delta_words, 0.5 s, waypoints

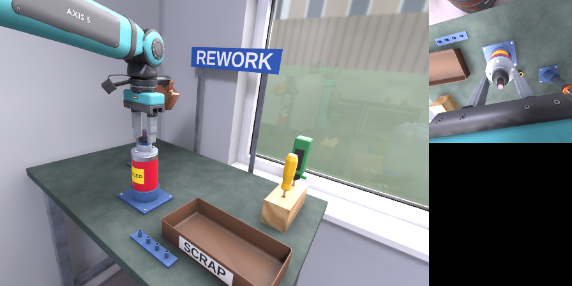R -177 190 569, 0 100 0, -81 0 58, 50. Camera 1168, 3 32 95, 100 -9 0

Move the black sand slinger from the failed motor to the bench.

R right 1 up 3 tipaway 0 close 49
